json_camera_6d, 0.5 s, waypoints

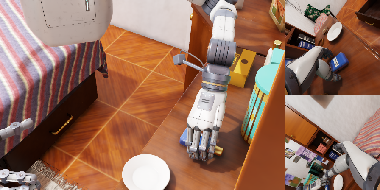R -188 92 572, 96 -20 18, 27 69 -67, 96, tips 15 -12 123, 21 106 124, 4 106 125, -13 107 122, -28 104 102. L 147 113 857, 17 77 61, 51 -60 61, 78, tips 15 0 125, 21 -94 126, 4 -93 125, -12 -94 121, -28 -95 107. Camera 711, 0 -71 -71
{"right": {"position": [-0.188, 0.092, 0.572], "rotation": [-0.009, -0.690, -0.723, 0.272, 0.694, -0.666], "gripper": 0.096, "thumb": [0.015, -0.012, 0.123], "index": [0.021, 0.106, 0.124], "middle": [0.004, 0.106, 0.125], "ring": [-0.013, 0.107, 0.122], "little": [-0.028, 0.104, 0.102]}, "left": {"position": [0.147, 0.113, 0.857], "rotation": [-0.840, -0.210, 0.500, 0.514, -0.602, 0.611], "gripper": 0.078, "thumb": [0.015, 0.000, 0.125], "index": [0.021, -0.094, 0.126], "middle": [0.004, -0.093, 0.125], "ring": [-0.012, -0.094, 0.121], "little": [-0.028, -0.095, 0.107]}}

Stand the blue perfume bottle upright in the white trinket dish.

{"right": {"position": [-0.188, 0.092, 0.572], "rotation": [-0.009, -0.690, -0.724, 0.272, 0.695, -0.666], "gripper": 0.096, "thumb": [0.015, -0.012, 0.123], "index": [0.021, 0.106, 0.124], "middle": [0.004, 0.106, 0.125], "ring": [-0.013, 0.107, 0.122], "little": [-0.028, 0.104, 0.102]}, "left": {"position": [0.147, 0.112, 0.857], "rotation": [-0.840, -0.210, 0.500, 0.514, -0.602, 0.611], "gripper": 0.046, "thumb": [0.015, -0.017, 0.125], "index": [0.021, -0.074, 0.126], "middle": [0.004, -0.072, 0.125], "ring": [-0.012, -0.073, 0.122], "little": [-0.028, -0.074, 0.109]}}
